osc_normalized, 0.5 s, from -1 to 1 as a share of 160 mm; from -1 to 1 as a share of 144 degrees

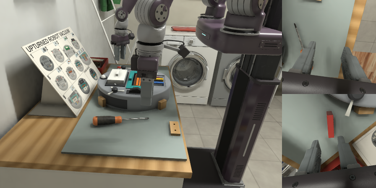R 533 -121 111, 6 0 -100, 58 81 3, 35. L 382 432 171, 1 0 -100, 10 99 0, 52. Base. Camera 389 937 436, 2 -89 -46, -100 -4 3

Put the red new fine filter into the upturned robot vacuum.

[-0.037, 0.083, -0.006, -0.001, 0.012, -0.034, 0.26, -0.001, -0.002, 0.001, 0.000, 0.000, 0.000, -0.10, 0.000, 0.000, 0.000]
